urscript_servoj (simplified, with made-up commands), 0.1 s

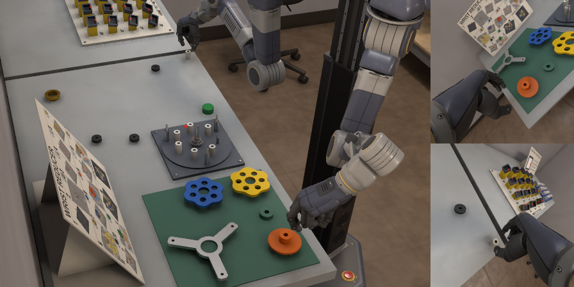R joints 91 -4 8 116 14 -77 -21, 86 -543 51, 0 0 -100, 23 -97 0, 19, tips 15 23 124, 15 71 126, 7 44 74, -10 41 66, -21 39 60. L joints 20 28 23 99 27 -113 -62, 441 347 133, 0 0 -100, -82 57 0, 41, tips 15 -19 124, 23 -75 125, 7 -75 126, -10 -40 66, -22 -39 60. Torso joints 661. Base. Camera 1252 922 1125, -52 -58 -63, -76 64 4
right: servoj([1.5847, -0.0755, 0.1383, 2.0210, 0.2446, -1.3423, -0.3596])
right: rq_move(205)
right: set_thumb([0.015, 0.023, 0.124])
right: set_index([0.015, 0.071, 0.126])
right: set_middle([0.007, 0.044, 0.074])
right: set_ring([-0.010, 0.041, 0.066])
right: set_little([-0.021, 0.039, 0.060])
left: servoj([0.3521, 0.4936, 0.3975, 1.7279, 0.4776, -1.9742, -1.0898])
left: rq_move(147)
left: set_thumb([0.015, -0.019, 0.124])
left: set_index([0.023, -0.075, 0.125])
left: set_middle([0.007, -0.075, 0.126])
left: set_ring([-0.010, -0.040, 0.066])
left: set_little([-0.022, -0.039, 0.060])
set_torso([0.661])
set_base([0.000, 0.000, 0.0000])

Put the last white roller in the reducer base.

right: servoj([1.5802, -0.0916, 0.1372, 1.9991, 0.2456, -1.3045, -0.3636])
right: rq_move(204)
right: set_index([0.015, 0.070, 0.125])
right: set_middle([0.006, 0.044, 0.073])
left: rq_move(148)
left: set_middle([0.007, -0.074, 0.126])
left: set_ring([-0.010, -0.040, 0.065])
left: set_little([-0.021, -0.039, 0.059])
set_base([0.000, 0.000, -0.0001])
